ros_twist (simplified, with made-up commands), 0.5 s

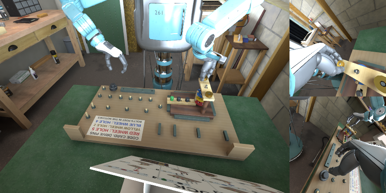R 437 -222 940, 0 0 -100, 18 98 0, 52, tips 15 13 124, 24 80 125, 7 80 125. L 476 181 948, -1 -1 -100, 82 -57 0, 18, tips 15 -29 124, 24 -63 125, 6 -62 125. Base. Camera 1029 8 1306, -74 -12 -66, -14 99 -3

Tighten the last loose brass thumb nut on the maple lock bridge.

right_twist: {linear: {x: 0.000, y: 0.000, z: 0.000}, angular: {x: 0.00, y: 0.00, z: 0.00}}
right_gripper: {position: 0.052}
right_thumb: {thumb_x: 0.000, thumb_y: 0.000, thumb_z: 0.000}
right_index: {index_x: 0.000, index_y: 0.000, index_z: 0.000}
right_middle: {middle_x: 0.000, middle_y: 0.000, middle_z: 0.000}
left_twist: {linear: {x: -0.001, y: 0.001, z: 0.000}, angular: {x: -0.01, y: 0.00, z: 1.51}}
left_gripper: {position: 0.026}
left_thumb: {thumb_x: 0.001, thumb_y: 0.030, thumb_z: 0.007}
left_index: {index_x: 0.002, index_y: -0.017, index_z: 0.003}
left_middle: {middle_x: 0.000, middle_y: -0.018, middle_z: 0.003}
cmd_vel: {linear: {x: 0.000, y: 0.000}, angular: {z: 0.000}}
